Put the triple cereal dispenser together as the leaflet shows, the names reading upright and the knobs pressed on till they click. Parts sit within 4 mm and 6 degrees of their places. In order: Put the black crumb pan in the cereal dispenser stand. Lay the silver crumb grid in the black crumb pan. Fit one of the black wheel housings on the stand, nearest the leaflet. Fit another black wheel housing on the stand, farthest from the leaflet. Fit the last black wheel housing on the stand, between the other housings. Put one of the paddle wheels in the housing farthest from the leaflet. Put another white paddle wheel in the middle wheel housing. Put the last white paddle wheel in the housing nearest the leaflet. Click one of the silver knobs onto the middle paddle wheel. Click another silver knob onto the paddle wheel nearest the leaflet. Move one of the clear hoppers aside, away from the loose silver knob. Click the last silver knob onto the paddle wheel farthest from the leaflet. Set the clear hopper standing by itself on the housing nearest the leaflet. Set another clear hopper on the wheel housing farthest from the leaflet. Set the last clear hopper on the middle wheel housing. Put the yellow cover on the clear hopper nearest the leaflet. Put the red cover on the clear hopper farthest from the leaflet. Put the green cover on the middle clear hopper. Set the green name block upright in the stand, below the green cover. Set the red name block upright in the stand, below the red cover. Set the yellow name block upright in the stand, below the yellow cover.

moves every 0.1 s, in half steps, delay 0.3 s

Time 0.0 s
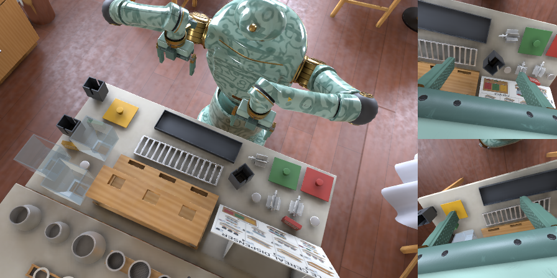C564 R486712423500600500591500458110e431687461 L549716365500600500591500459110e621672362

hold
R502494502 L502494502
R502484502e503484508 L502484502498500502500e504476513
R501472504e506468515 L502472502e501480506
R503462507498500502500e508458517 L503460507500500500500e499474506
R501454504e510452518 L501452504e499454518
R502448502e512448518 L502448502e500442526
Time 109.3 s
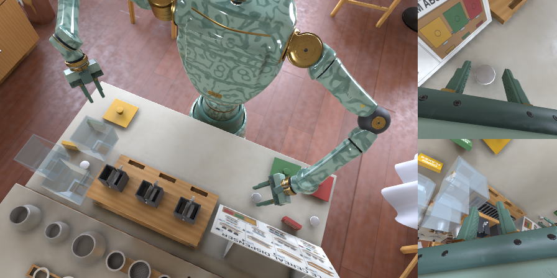C564 R416726393523591465584500555032e402671486 L565779322430571490486500599057e645693365

L500506500500500500500
hold
L500498500500500500460
L500498500500500500460
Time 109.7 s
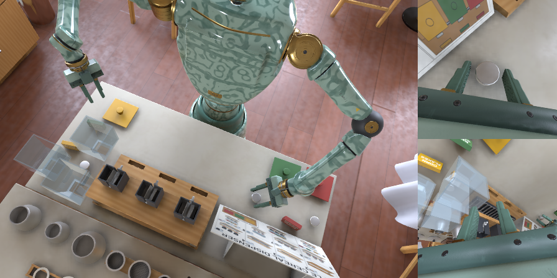C564 R416726393523591465584500555032e402671486 L564785322429570490486500599057e643698365

L502500500500500500460
hold
hold
L500498500500500500463
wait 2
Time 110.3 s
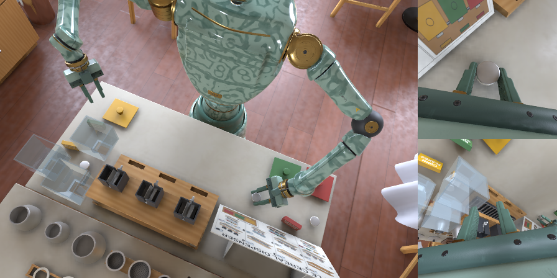C564 R416726393523591465584500555032e402671486 L564784322429570490486500599036e643698365

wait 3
L500472500
L500442500498502500500
L498414500486508496500
L492400501475516492500
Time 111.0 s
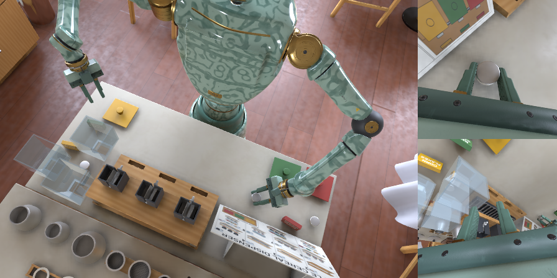C564 R416726393523591465584500555032e402671486 L564784322429570490486500599036e643698365

L473420506465522489500
L450448511460526486500
L435466513456530483500
L430480512454530481500
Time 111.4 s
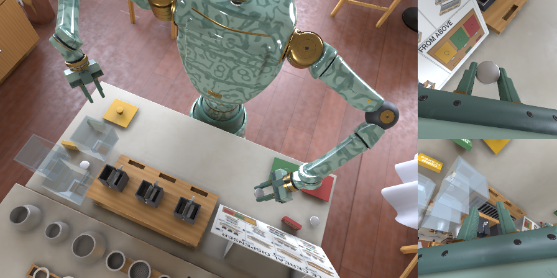C564 R416726393523591465584500555032e402671486 L563765322432572486495514599036e648687366

L423488513451532479500
L419494514449534476500
L415496516448536472500e440558465
L413498515450536470500e430572469
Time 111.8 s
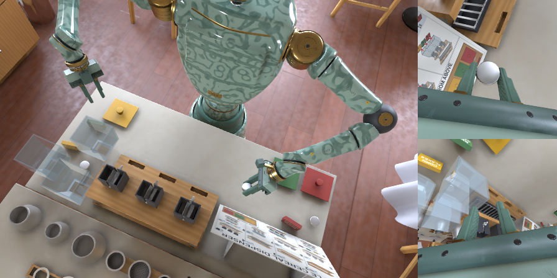C564 R416726393523591465584500555032e402671486 L549759325438574476520545587036e645686363

L413498517450536468500e417576474
L414500520453536465500
L414500520455536463500
L414500520455536461500
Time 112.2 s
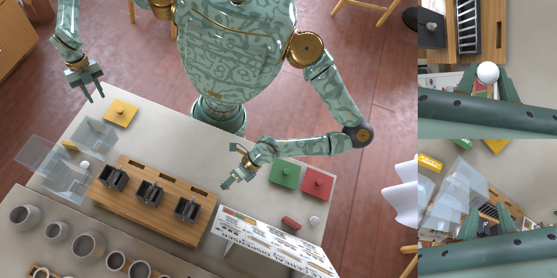C564 R416726393523591465584500555032e402671486 L530759329446576463553565555036e633698355

L414500520457536459500
L414500520460536456500e372508479
L416500520462536454500e369498485
L416498518465536452500e371492497
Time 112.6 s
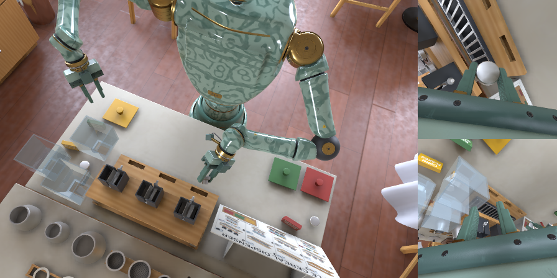C564 R416726393523591465584500555032e402671486 L511759333456575451581557515036e610709348

L414498518467534453500e372490507
L411494515472530459500e376486518
L416492510480522469500e396484523
L438488495489514480500e431480516
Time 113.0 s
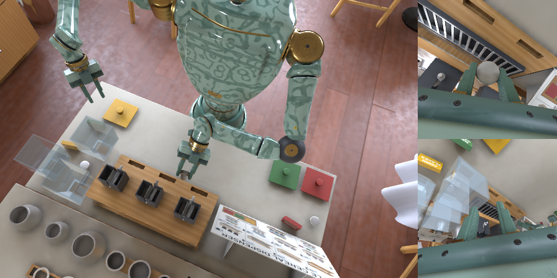C564 R416726393523591465584500555032e402671486 L492759336467573440594524478036e581710345

L466488485
L488492488
hold
L500500500500500500500
